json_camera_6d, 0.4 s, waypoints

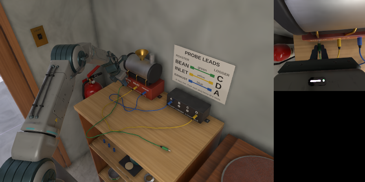R -73 -44 1231, 35 51 78, 71 40 -58, 11. Base. Camera 1629, -5 -78 -63
{"arm": {"position": [-0.073, -0.044, 1.231], "rotation": [0.607, -0.762, 0.225, 0.713, 0.398, -0.578], "gripper": 0.011}, "base": [0.000, 0.000, 0.000]}

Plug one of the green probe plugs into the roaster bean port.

{"arm": {"position": [-0.065, -0.051, 1.236], "rotation": [0.610, -0.760, 0.223, 0.713, 0.404, -0.574], "gripper": 0.000}, "base": [0.000, 0.000, 0.000]}
